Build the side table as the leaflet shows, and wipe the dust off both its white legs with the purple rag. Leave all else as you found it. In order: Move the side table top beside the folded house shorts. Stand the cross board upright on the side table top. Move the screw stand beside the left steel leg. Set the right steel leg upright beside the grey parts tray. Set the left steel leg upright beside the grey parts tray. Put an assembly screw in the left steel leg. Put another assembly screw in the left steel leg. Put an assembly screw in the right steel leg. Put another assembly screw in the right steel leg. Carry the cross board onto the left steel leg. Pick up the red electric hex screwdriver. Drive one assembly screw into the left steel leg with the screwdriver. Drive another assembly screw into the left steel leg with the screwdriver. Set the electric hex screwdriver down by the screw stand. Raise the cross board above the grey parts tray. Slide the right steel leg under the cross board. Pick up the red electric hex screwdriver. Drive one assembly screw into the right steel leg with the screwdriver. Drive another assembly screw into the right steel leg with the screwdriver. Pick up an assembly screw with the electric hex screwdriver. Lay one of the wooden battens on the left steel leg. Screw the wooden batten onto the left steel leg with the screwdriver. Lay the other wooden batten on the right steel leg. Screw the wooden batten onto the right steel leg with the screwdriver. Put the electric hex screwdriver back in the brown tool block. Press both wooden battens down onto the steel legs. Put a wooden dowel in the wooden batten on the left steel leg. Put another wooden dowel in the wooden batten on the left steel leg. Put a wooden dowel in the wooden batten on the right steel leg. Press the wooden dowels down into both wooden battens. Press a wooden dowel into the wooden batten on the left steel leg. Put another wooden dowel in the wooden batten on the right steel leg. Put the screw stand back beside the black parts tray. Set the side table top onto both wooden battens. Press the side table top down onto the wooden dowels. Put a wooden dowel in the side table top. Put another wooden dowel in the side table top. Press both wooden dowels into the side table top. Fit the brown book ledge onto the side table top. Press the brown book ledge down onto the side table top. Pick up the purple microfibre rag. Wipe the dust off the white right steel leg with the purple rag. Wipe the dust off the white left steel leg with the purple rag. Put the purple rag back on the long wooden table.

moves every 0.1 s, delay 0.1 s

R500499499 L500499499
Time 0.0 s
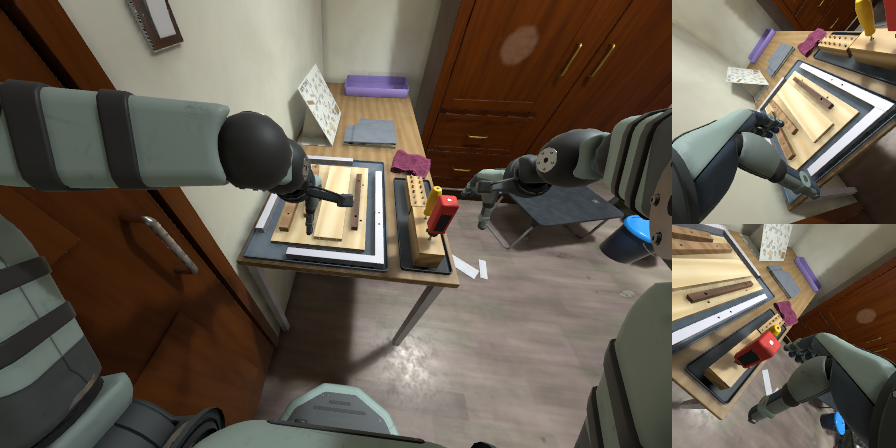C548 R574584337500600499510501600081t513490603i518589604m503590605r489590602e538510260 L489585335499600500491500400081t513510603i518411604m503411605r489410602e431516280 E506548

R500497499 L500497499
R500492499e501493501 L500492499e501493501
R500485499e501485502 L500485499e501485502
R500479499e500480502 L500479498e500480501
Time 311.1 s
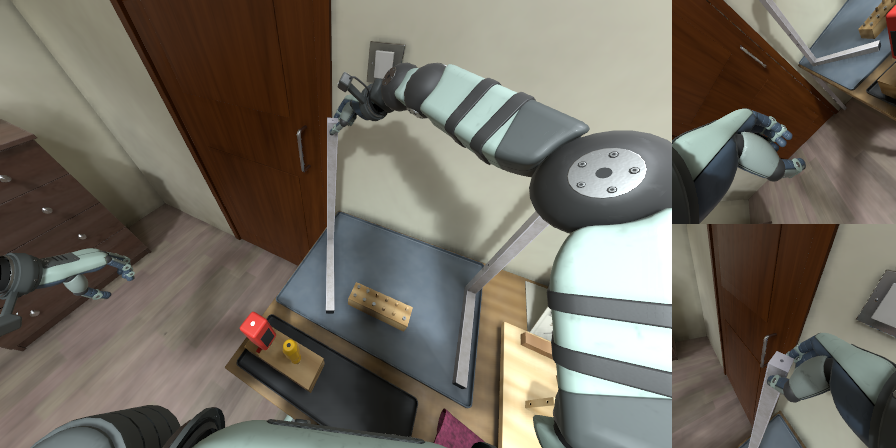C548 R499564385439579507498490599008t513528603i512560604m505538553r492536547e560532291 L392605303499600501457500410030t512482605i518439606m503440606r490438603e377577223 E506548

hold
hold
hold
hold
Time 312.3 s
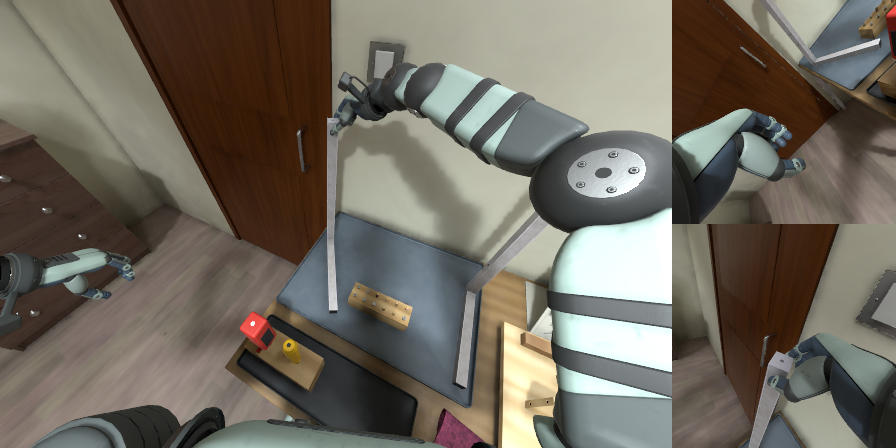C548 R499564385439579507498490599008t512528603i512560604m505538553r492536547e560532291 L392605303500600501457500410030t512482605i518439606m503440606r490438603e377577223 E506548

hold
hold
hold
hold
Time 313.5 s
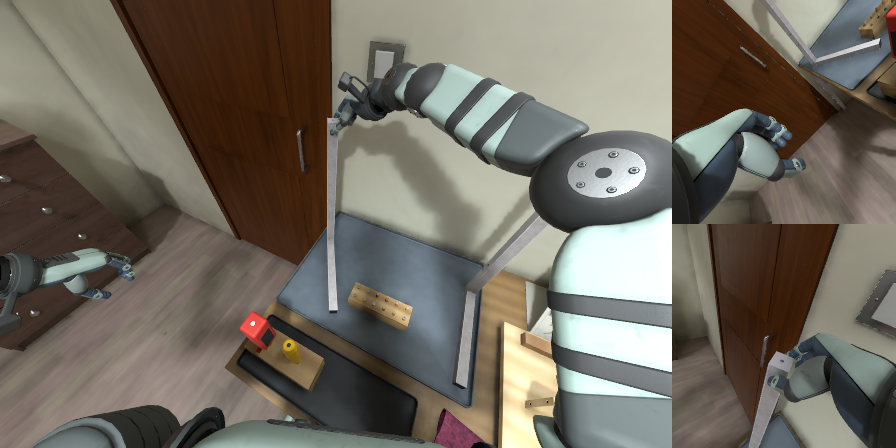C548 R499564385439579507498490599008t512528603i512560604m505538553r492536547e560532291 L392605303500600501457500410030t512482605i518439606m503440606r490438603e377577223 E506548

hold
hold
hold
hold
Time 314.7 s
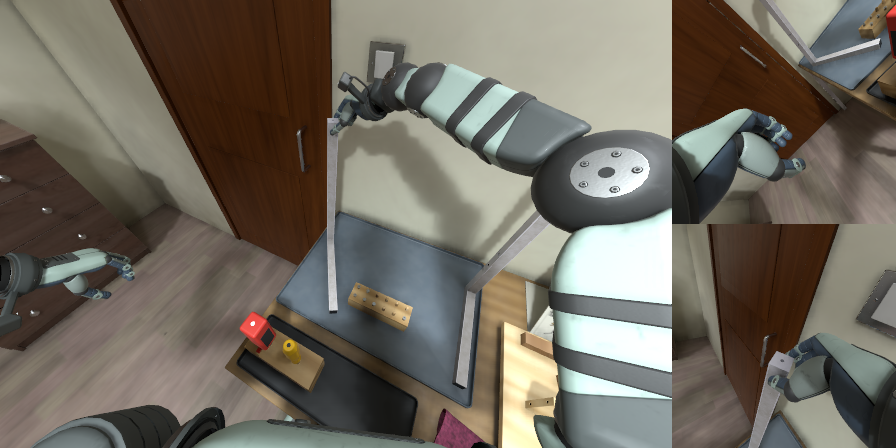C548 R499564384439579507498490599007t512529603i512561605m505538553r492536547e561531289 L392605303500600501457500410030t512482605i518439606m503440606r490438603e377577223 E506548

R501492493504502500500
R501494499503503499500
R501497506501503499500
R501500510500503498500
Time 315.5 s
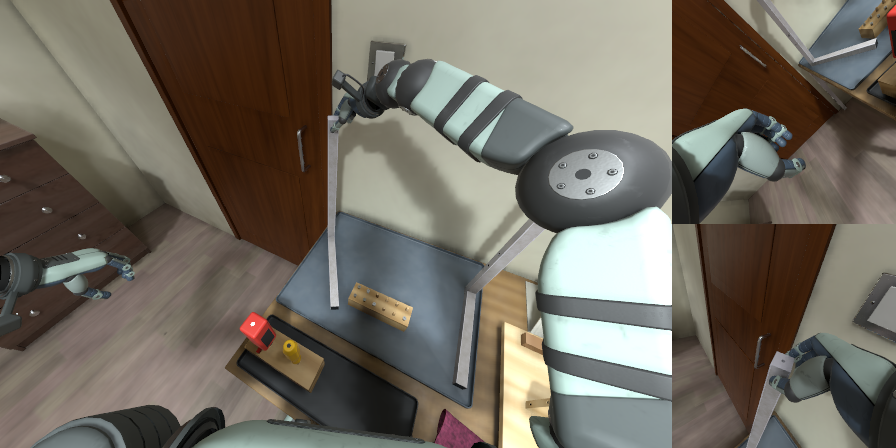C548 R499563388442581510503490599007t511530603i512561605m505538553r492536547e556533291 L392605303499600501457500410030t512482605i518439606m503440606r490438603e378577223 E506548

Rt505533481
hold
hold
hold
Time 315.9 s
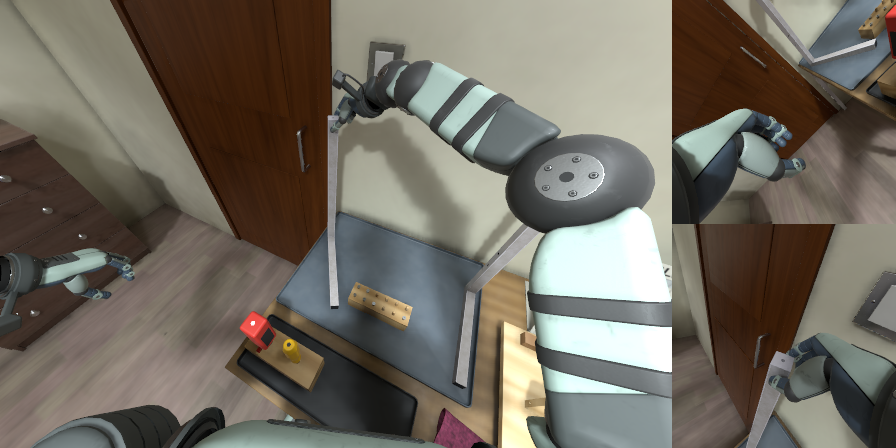C547 R499564389442581510503490599007t512529603i513561605m505538553r492536547e555534292 L392605304499600501457500410030t512482605i518439606m503440606r490438603e377577224 E506548

hold
hold
hold
hold
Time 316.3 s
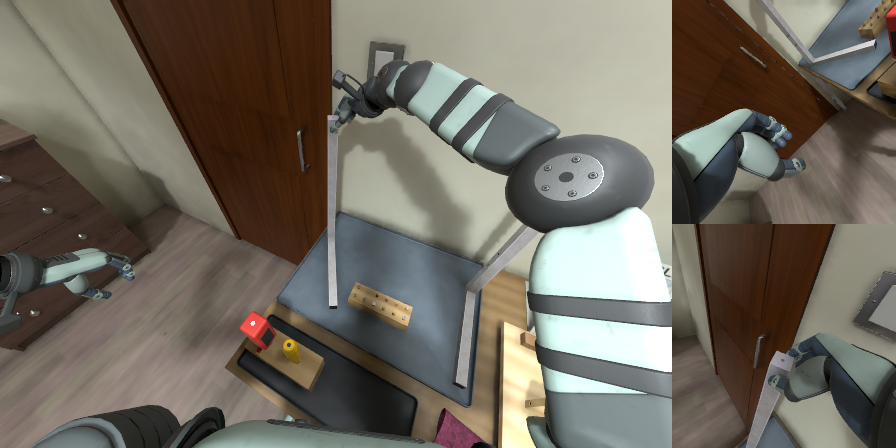C547 R499564389442581511503489599007t512529603i513561605m505538553r492536547e555534292 L392605304499600501457500410030t512482605i518439606m503440606r490438603e377577224 E506548

hold
hold
hold
hold
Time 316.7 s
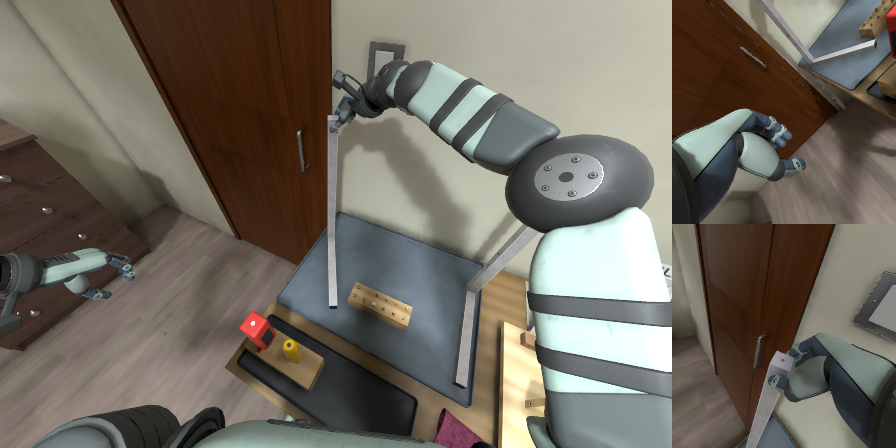C547 R499564389442581511503489599007t512529603i513561605m505538553r492536547e555534292 L392605304499600501457500410030t512482605i518439606m503440606r490438603e377577224 E506548

hold
hold
hold
hold
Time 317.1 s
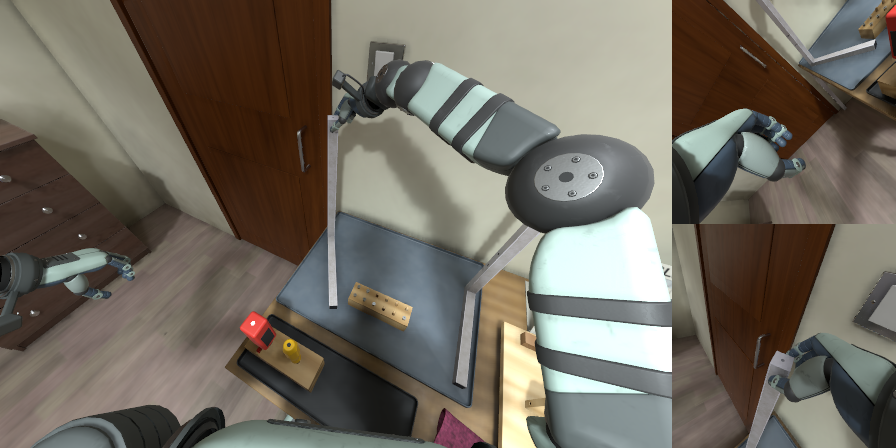C547 R499564389442581511503489599007t512529603i513561605m505538553r492536547e555534292 L392605304499600501457500410030t512482605i518439606m503440606r490438603e377577224 E506548

hold
hold
hold
hold
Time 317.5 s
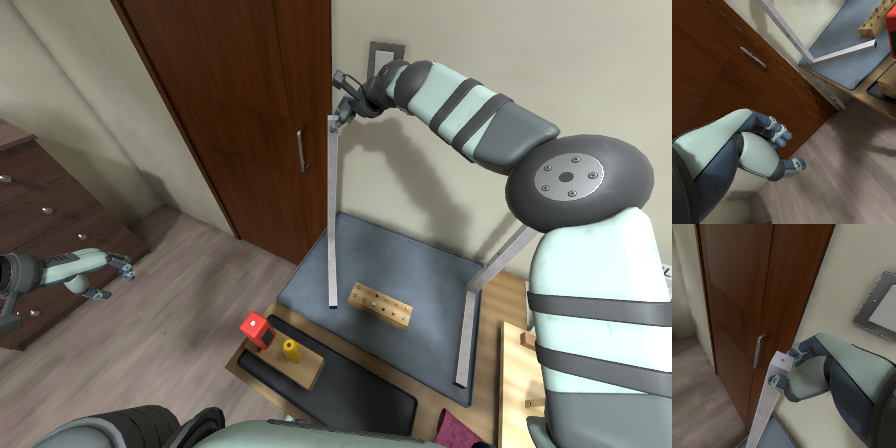C547 R499564389442581511503489599007t512529603i513561605m505538553r492536547e555534292 L392605304499600501457500410030t512482605i518439606m503440606r490438603e377577224 E506548

hold
hold
Rt504533481i512447460
hold
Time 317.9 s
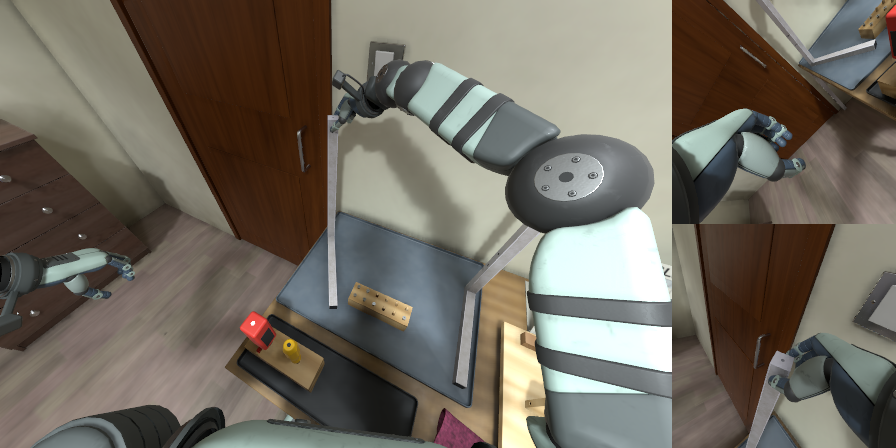C547 R499564389442581511503489599007t512529603i513561605m505538553r492536547e555534292 L392605304500600501457500410030t512482605i518439606m503440606r490438603e377577224 E506548

hold
hold
R501501499500500500500
hold
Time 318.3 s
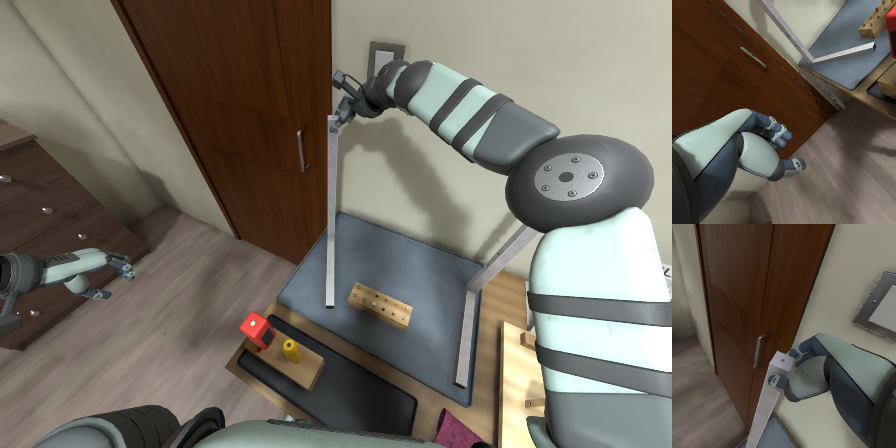C547 R499564389442581511503489599007t512529603i512561604m505538553r492536547e555534292 L392605304500600501457500410030t512482605i518439606m503440606r490438603e377577224 E506548

hold
hold
hold
hold
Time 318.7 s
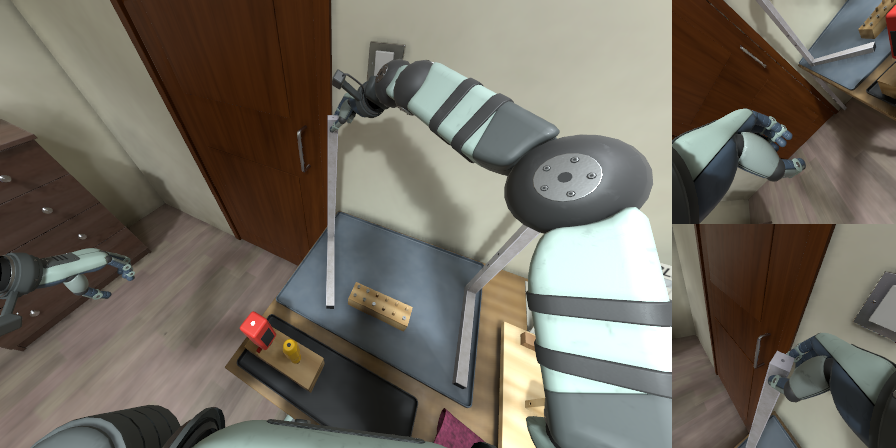C547 R499564389442581510503490599007t512529603i512561604m505538553r492536547e555534292 L392605304499600501457500410030t512482605i518439606m503440606r490438603e377577224 E506548

hold
hold
hold
hold
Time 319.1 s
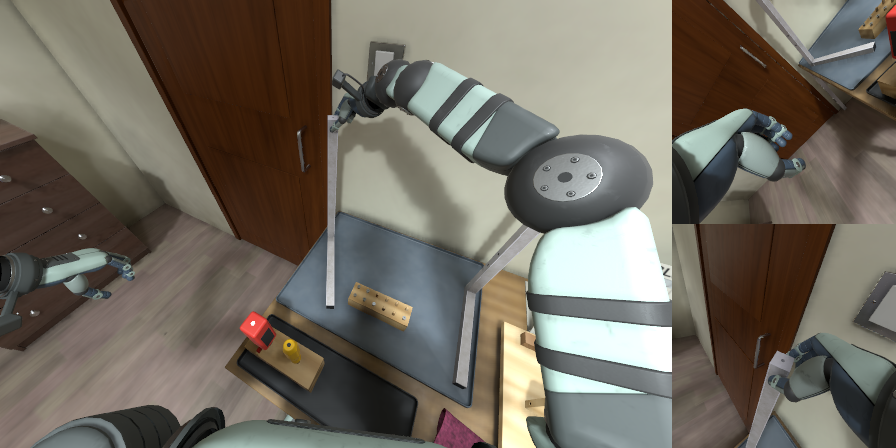C547 R499564389442581510503490599007t512529603i512561604m505538553r492536547e555534292 L392605304500600501457500410030t512482605i518439606m503440606r490438603e377577224 E506548

hold
hold
hold
hold
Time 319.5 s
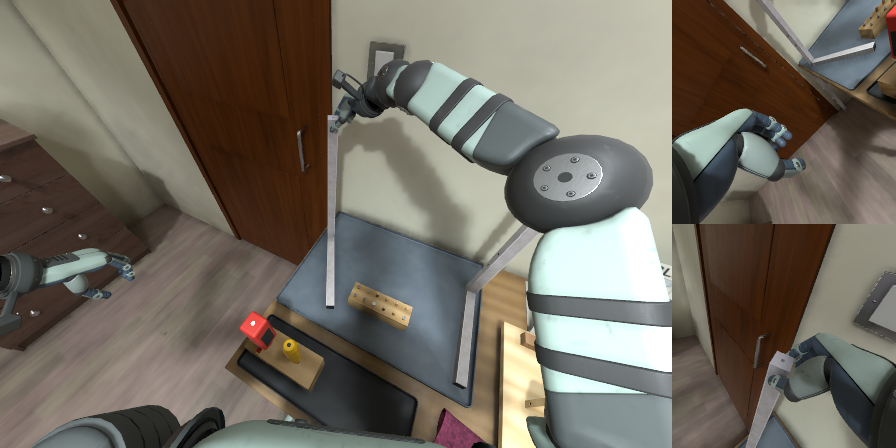C547 R499564389442581510503490599007t512529603i512561604m505538553r492536547e555534292 L392605304500600501457500410030t512482605i518439606m503440606r490438603e377577224 E506548

hold
hold
hold
hold
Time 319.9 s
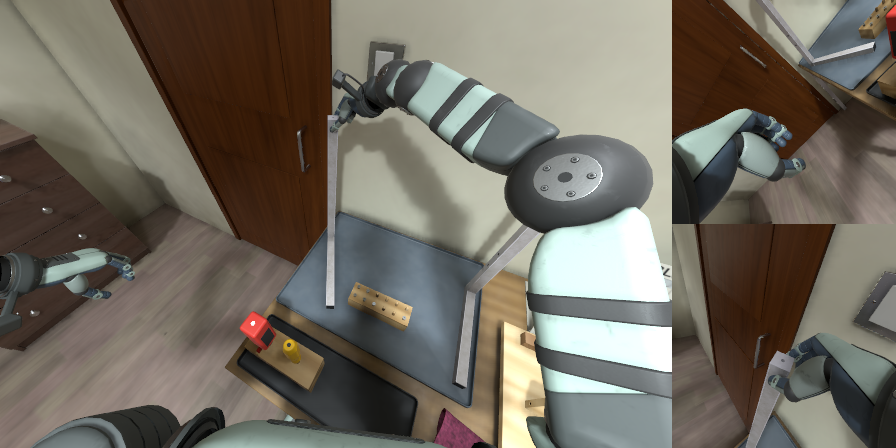C547 R499564389442581510503490599007t512529603i512561604m505538553r492536547e555534292 L392605304500600501457500410030t512482605i518439606m503440606r490438603e377577224 E506548

hold
hold
hold
hold
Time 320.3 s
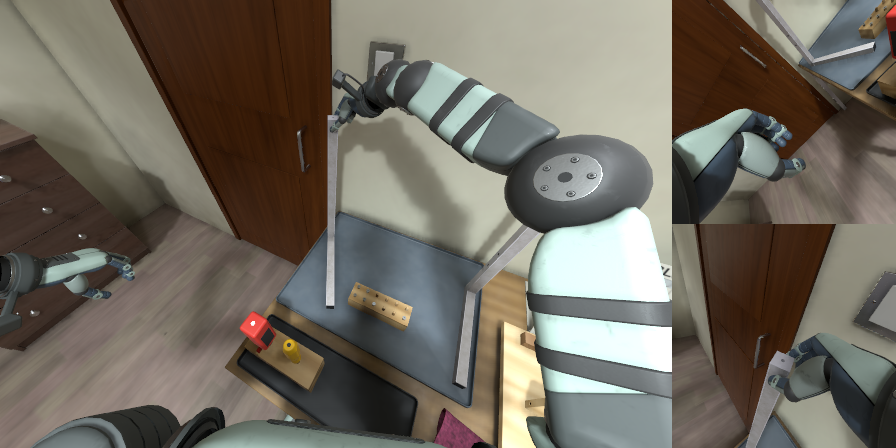C547 R499564389442581510503490599007t512529603i512561604m505538553r492536547e555534292 L392605304499600501457500410030t512482605i518439606m503440606r490438603e377577224 E506548

hold
hold
hold
hold
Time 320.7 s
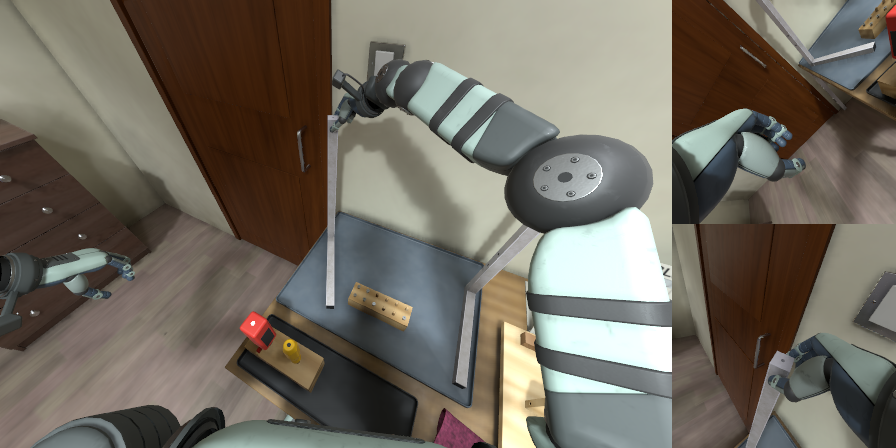C547 R499564389442581510503490599007t512529603i512561604m505538553r492536547e555534292 L392605304499600501457500410030t512482605i518439606m503440606r490438603e377577224 E506548

hold
hold
hold
hold
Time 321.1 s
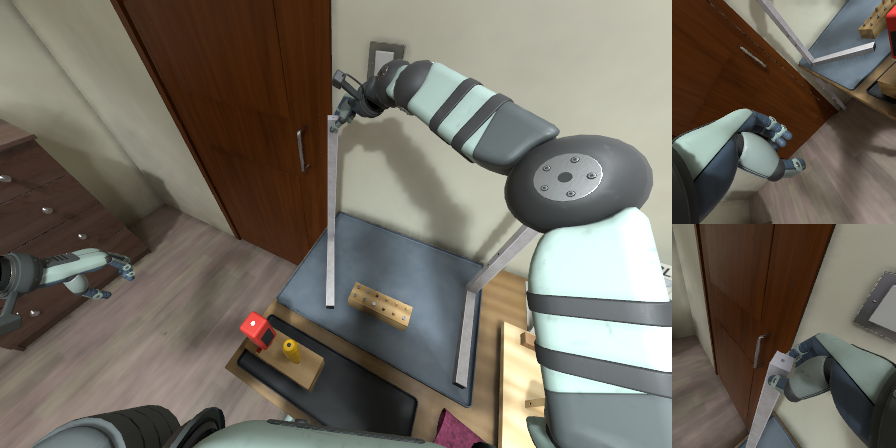C547 R499564389442581510503490599007t512529603i512561604m505538553r492536547e555534292 L392605304499600501457500410030t512482605i518439606m503440606r490438603e377577224 E506548

hold
hold
hold
hold
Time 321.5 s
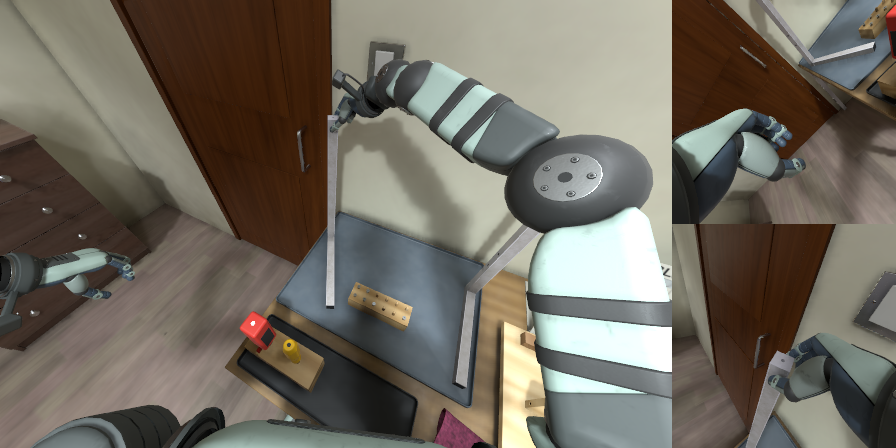C547 R499564389442581510503490599007t512529603i512561604m505538553r492536547e555534292 L392605304499600501457500410030t512482605i518439606m503440606r490438603e377577224 E506548

Lt500505501i500495501m500497500r500503499
Lt500514501i501485501m500489501r500515492
Lt500523500i502478500m501479501r501525477
Lt500523498i502479498m502476499r502523462
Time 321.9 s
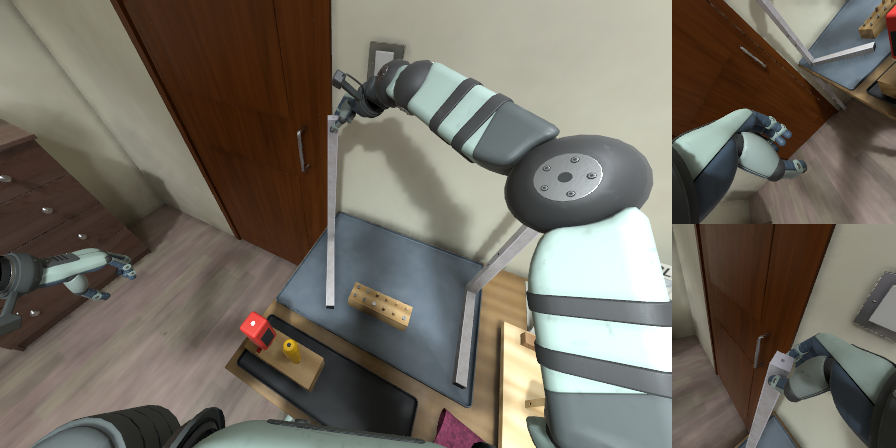C547 R499564389442581510503490599007t512529603i512561604m505538553r492536547e555534292 L392605304499600501457500410047t512491606i518429607m503432607r490449597e377577224 E506548

Lt500516497i501487497m502482498r501511466
Lr501503480
Lr500500492
Lr500500495
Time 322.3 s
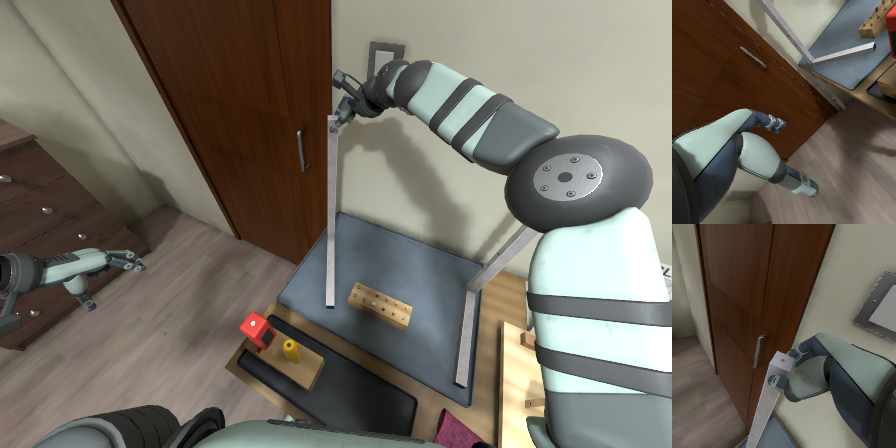C547 R499564389442581510503490599007t512529603i512561604m505538553r492536547e555534292 L392605304499600501457500410081t512510603i519414605m505412605r491466560e377577224 E506548

hold
hold
L505500502t500494501i501499499m500502500
L511503507501500499500t500491501i501502500m500505500e499497501
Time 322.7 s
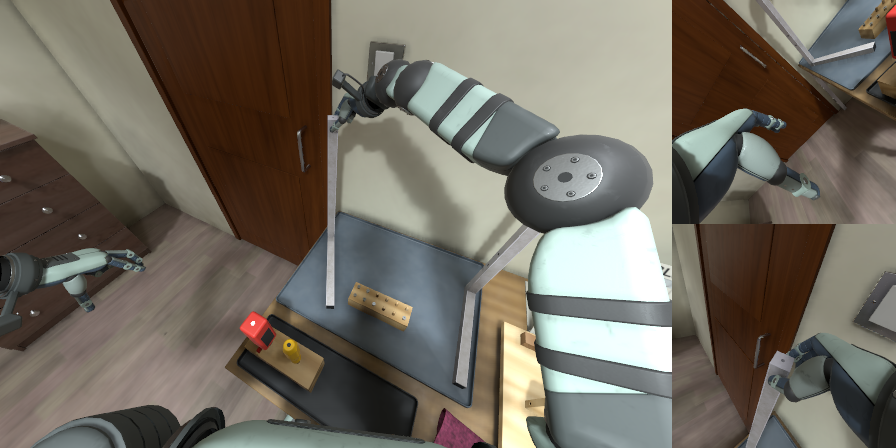C547 R499564389442581510503490599007t512529603i512561604m505538553r492536547e555534292 L392605304500600501457500410081t512511603i519415606m505411605r491466555e377577224 E506548

L524507516501499498500t500489501i500505500m500508500e497497508
L535511525502499498500t500489500i500507499m500510500e497500518
L543514532503499497500t500489500m500511500e496500525
L547515534502498496500t500489500m500511500e496498533
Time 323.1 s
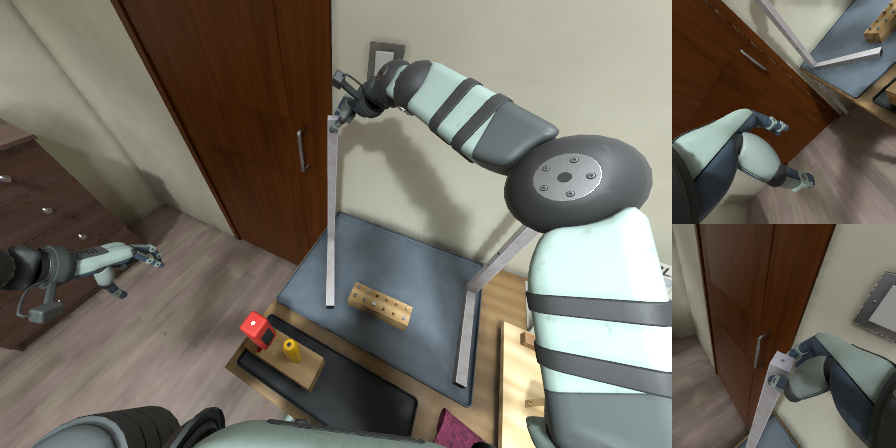C547 R499564389442581510503490599007t512529603i512561604m505538553r492536547e555534292 L403609313502600503458503409062t512497604i520424607m505421605r491466555e376576231 E506548

L548515535502498496500t500489500i500503499m500511500e497496539
L548515535503499496500t500488500i500507500m500511500
L549516531502499497500t500489500i500510500m500511500
L551515526501498498500t500491500i500511500m500511500
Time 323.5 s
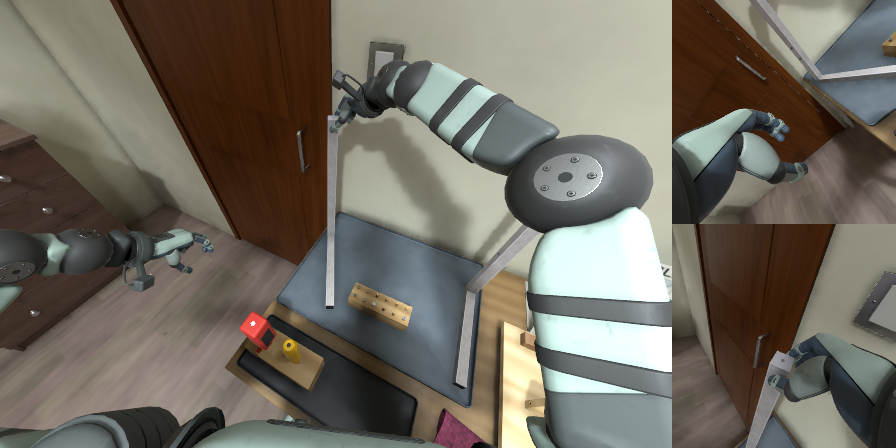C548 R499564389442581510503490599007t512529603i512561604m505538553r492536547e555534292 L424616328508600506461508408039t512483604i520429606m505434605r491466555e376575249 E506548

L555514518499498499500t500498500i500511500m500505500
L559513511497499500500t500498500i500511500m500505500
L561513507495499501500t500498500i500505500m500504500e526500564
L561513506495499501500t501497499i500502499m500502499
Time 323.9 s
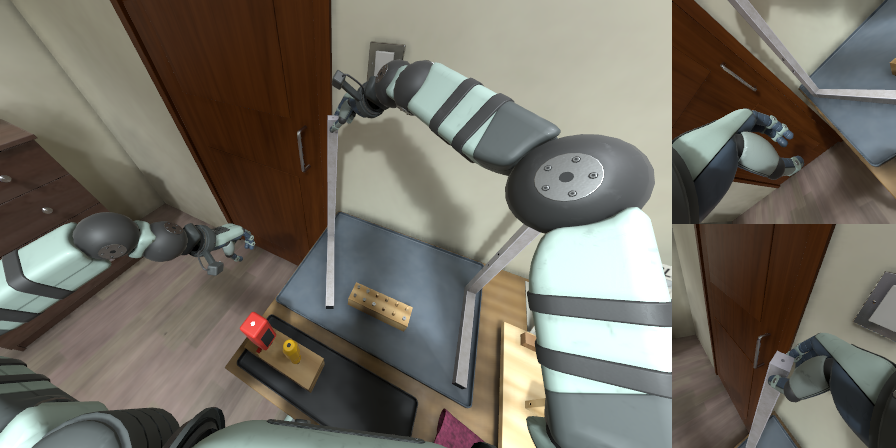C548 R499564388442581510503490599007t512529603i512561604m505538553r492536547e555534292 L448623335508600502463505407022t512478604i520443606m505443605r491466555e384574275 E506548

L560514505495499501500t502482495i499508498m500508497r500500498
L560513503495499502500t500499500i500502500m500501500r501500500
L560514496t500493498i500504499m500504499r500500499e551492548
L559516490500499502500t499508502i501497501m500497502r500500501e554485540
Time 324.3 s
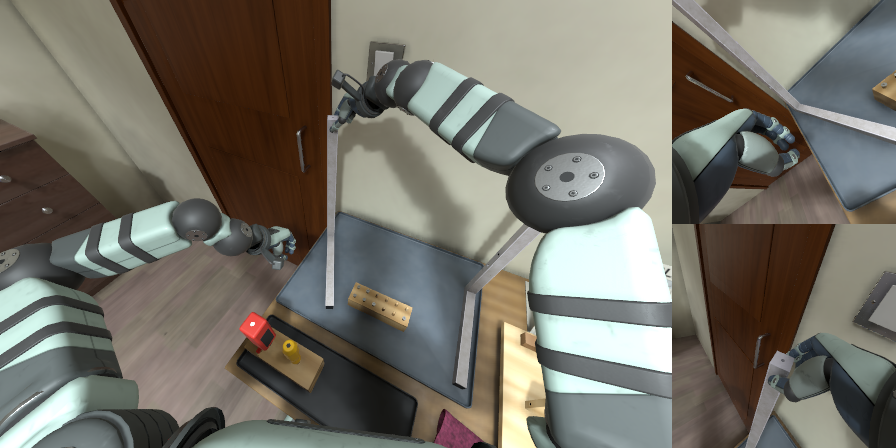C548 R499564388442581510503490599007t512529603i512561604m505538553r492536547e555534291 L475629337507600495464498407009t513470603i519448605m505448604r492466555e403572299 E506548

L556518484501499503500e560482535
L555519480502500503500e569482530
L555520479503500503500e575479522
L552522480503499502500e578482513
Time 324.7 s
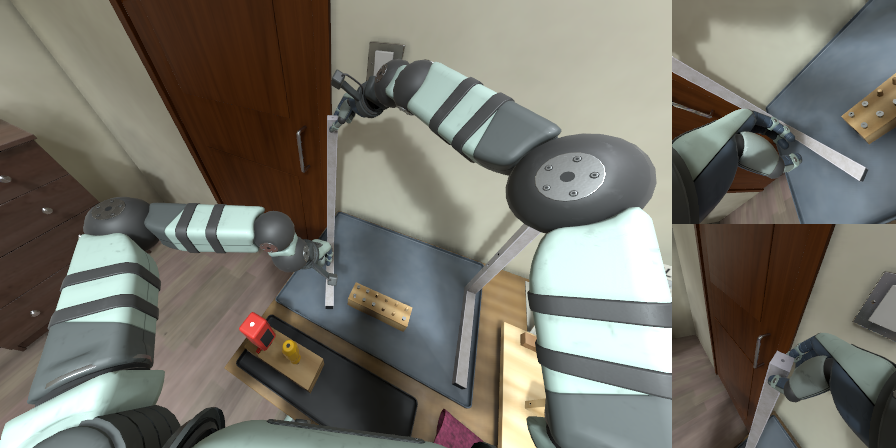C548 R499564388442581510503490599007t512529603i512561604m505538553r492536547e555534291 L499638330502600497465498406017t512475604i520445605m505446605r491466555e433563312 E506548

L540524484502499502500e564494506
L527526488
L514529493
L504528497501500500500
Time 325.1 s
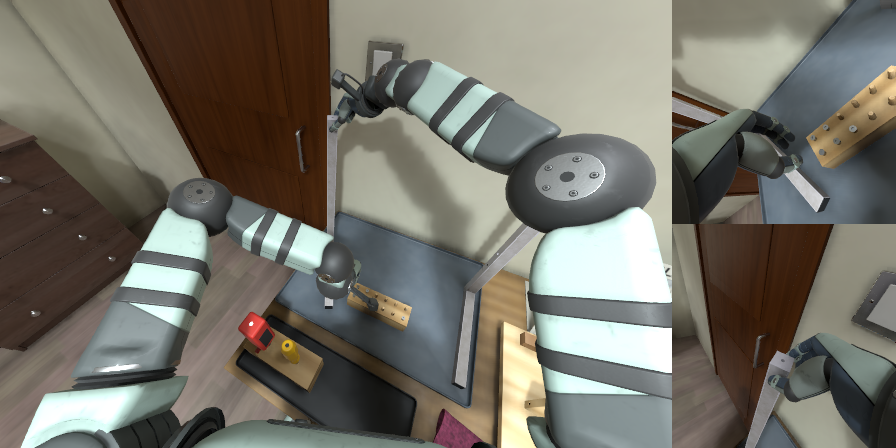C548 R499564388442581510503490599007t512529603i512561604m505538553r492536547e554533291 L514648324500600500466500406018t512476604i520445605m505446605r491466555e453565314 E506548

L500519499
L500510500
L500504499
hold
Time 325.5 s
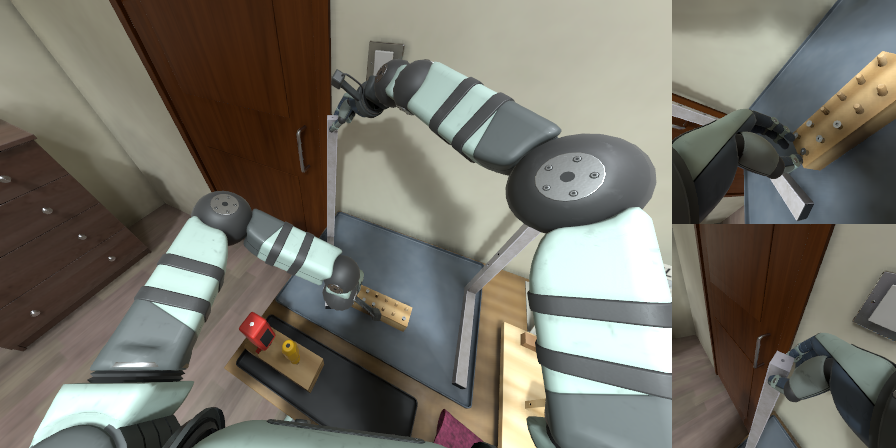C548 R499564388442581510503490599007t512529603i512561604m505538553r492536547e554533291 L514656324500600500466500406018t512476604i520445605m505446605r491466555e455569314 E506548

hold
hold
hold
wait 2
L500505499
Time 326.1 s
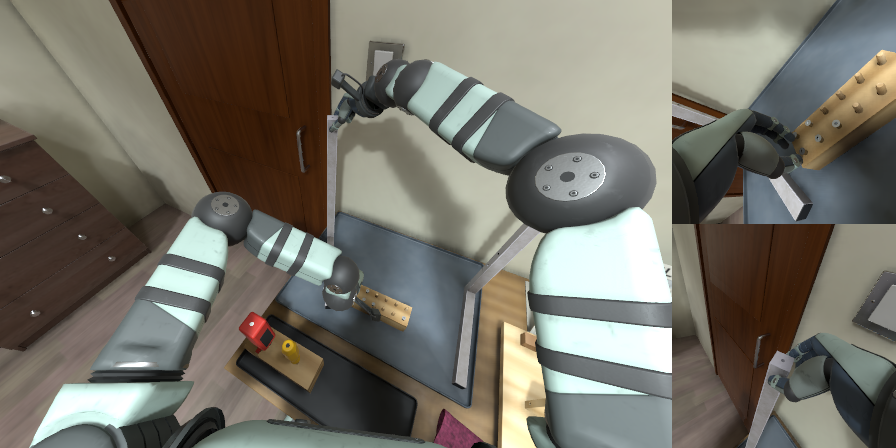C548 R499564388442581510503490599007t512529603i512561604m505538553r492536547e554533291 L514656324500600500466500406018t512476604i520445605m505446605r491466555e455569314 E506548

L501510498499500500500
L501511498
L500509499
L500508499
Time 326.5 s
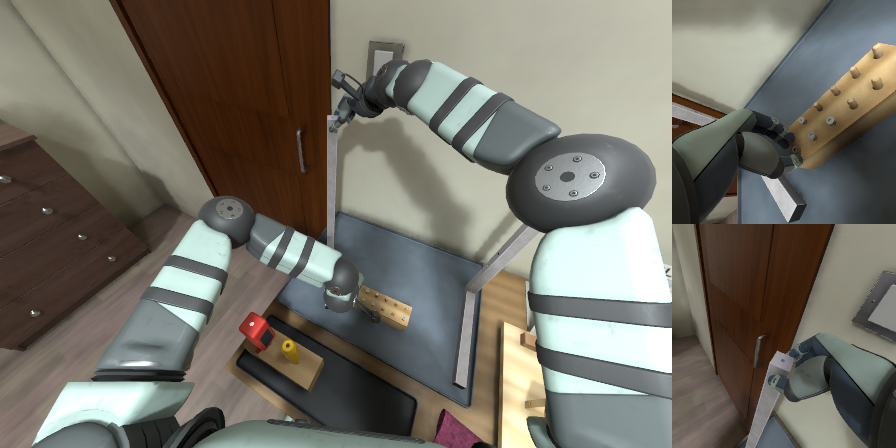C548 R499564388442581510503490599007t512529603i512561604m505538553r492536547e554533291 L515660324500600499466499406018t512476604i520445605m505446605r491466555e455571314 E506548

L500507499
hold
L499504498
Lm500498500
hold
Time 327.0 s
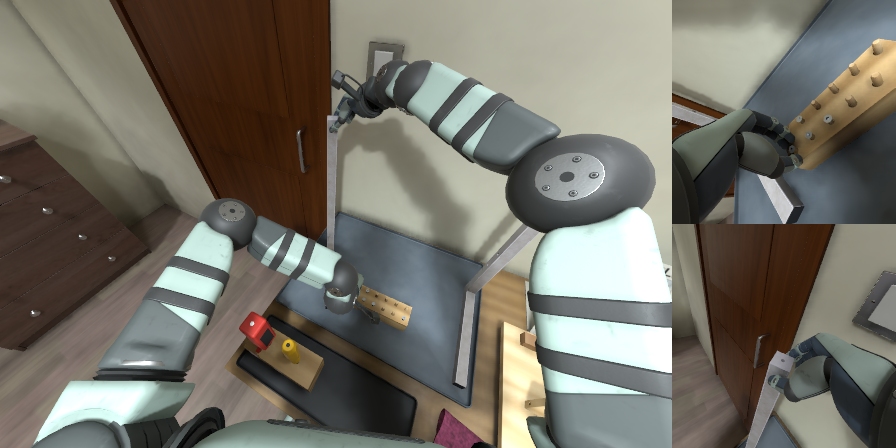C548 R499564388442581510503490599007t512529603i512561604m505538553r492536547e554534292 L515661325500600500466500406017t512476604i520446605m505446605r491466555e455573315 E506548

Lt500499500i500500501m500500501
L499502497t500496500i500504500m500504500
L499500496
Lt500496500i500506500m500505500
Lt500496500i500505500m500504500
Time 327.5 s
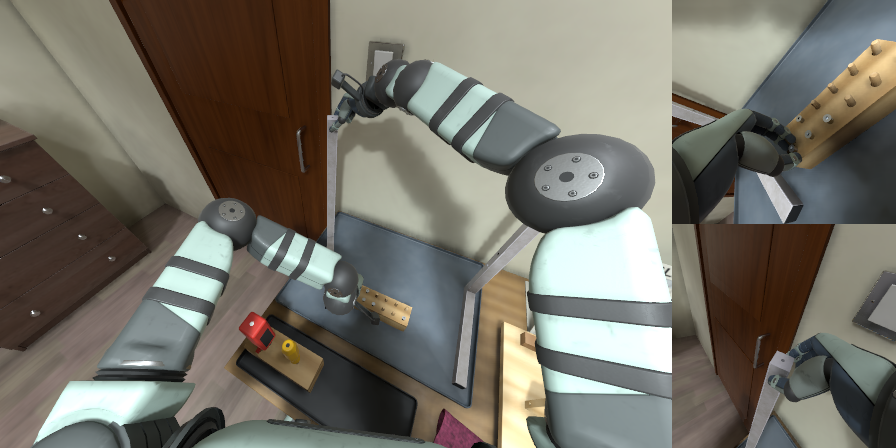C548 R499564388442581510503490599007t513529603i512561604m505538553r492536547e554533291 L515661324500600500466500406011t513473604i520449605m505449605r491466555e455572315 E506548

Lt500501500i500505500m500504500
Li500507499m500505500
Lm500504500
Li499505499m500505500
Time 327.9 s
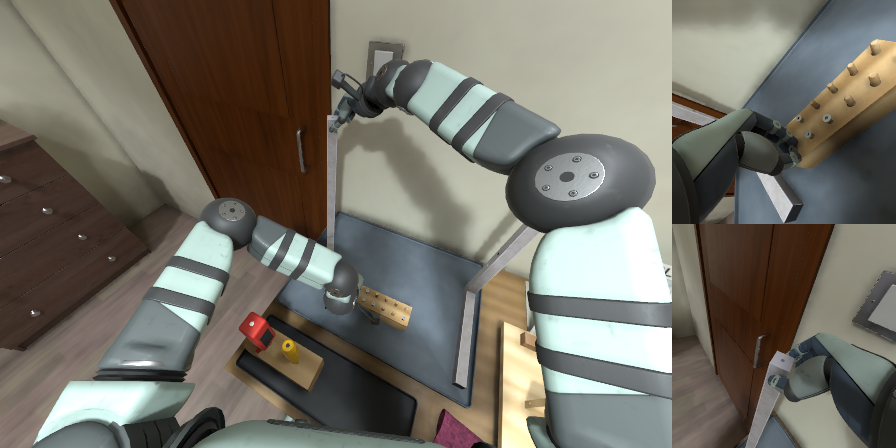C548 R499564388442581510503490599007t512529603i512561604m505538553r492536547e554533291 L515661324500600500466500406005t513473604i521455605m505455605r491466555e455572315 E506548

Lt500495499i499502499m500500499
Lt501490497i499503498m500501498r500500498
L500499498m500501498
L500497499t501493498i499504499m500503499r500500498
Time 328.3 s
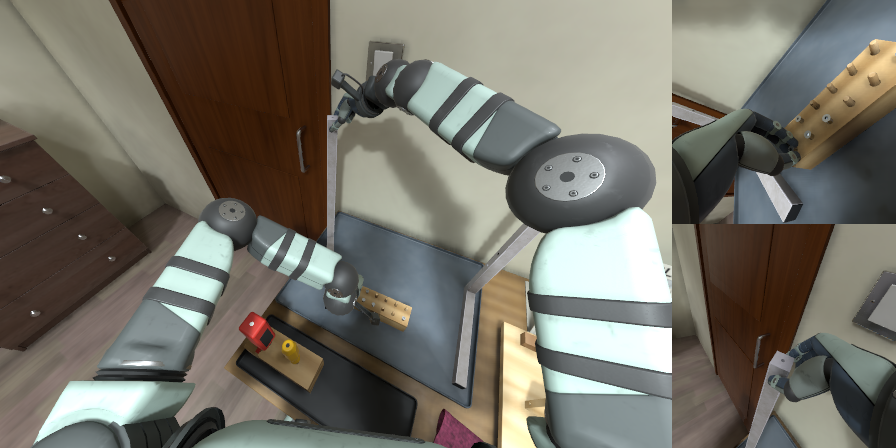C548 R499564388442581510503490599007t512529603i512561604m505538553r492536547e554533291 L515661323500600499466499406000t513468603i520457604m505456604r491466554e455572315 E506548

L500490499i499502500m500502500r500500498
L500484499r500500498
L499476500t500495499i499503499r500500498e493486499
L498470502500499499500r500500498e489484499
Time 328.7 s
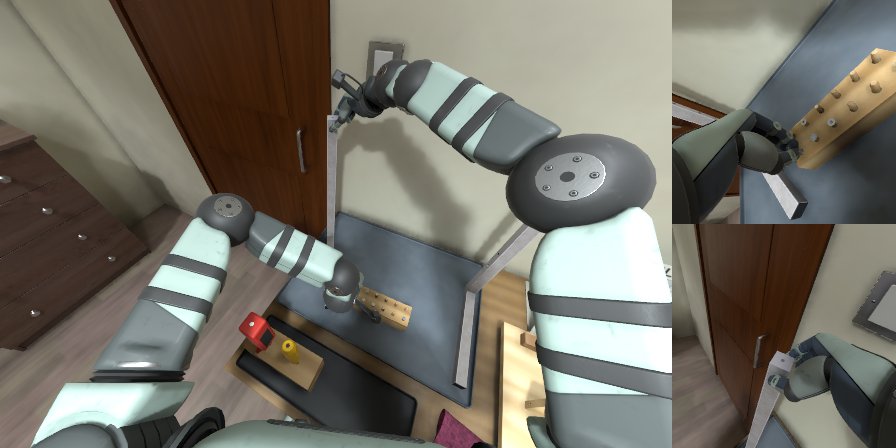C548 R499564388442581510503490599007t512529603i512561604m505538553r492536547e554533291 L515655323500600499466500406000t513468603i520457605m505457605r492466551e454568314 E506548

L492468508498498495500m500502499r500500498
L485470516496495490500t501495499m500503499r500500498
L477474527494492483500r500499498
L470478535492491479500i499504499r500499498
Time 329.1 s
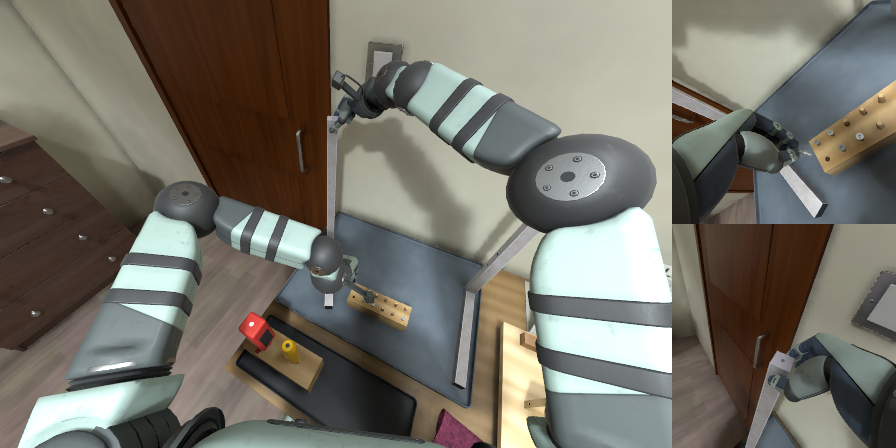C548 R499564388442581510503490599007t512529603i512561604m505538553r492536547e554533291 L509642331515599495473499404000t513468604i520457605m506457605r492466549e435563313 E506548

L465481539491490477500t500494498
L464482539492490475500
L463482539492491475500m499503498r500499499e443524470
L460483539492492475500e456521471
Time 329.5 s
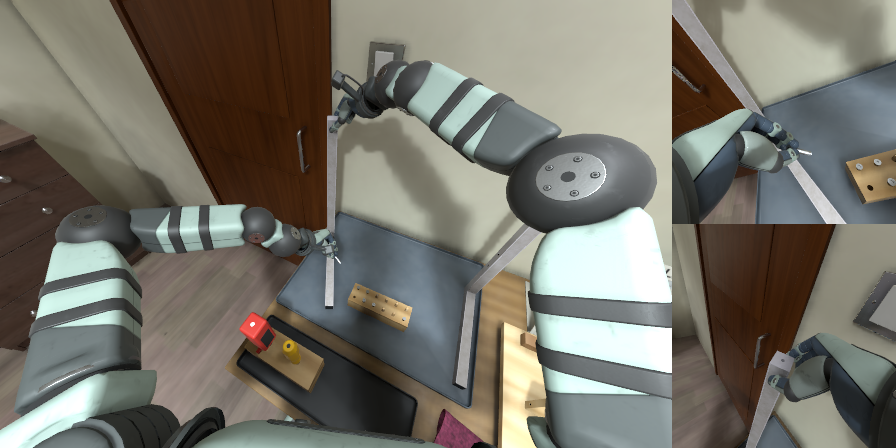C548 R499564388442581510503490599007t512529603i512561604m505538553r492536547e555533291 L495634348550586487486493401000t513467604i520457605m505457605r491465547e407570301 E506548

L459484538493492475500e466518474
L461483538493492475500
L465484538493492475500
L472485538493492475500
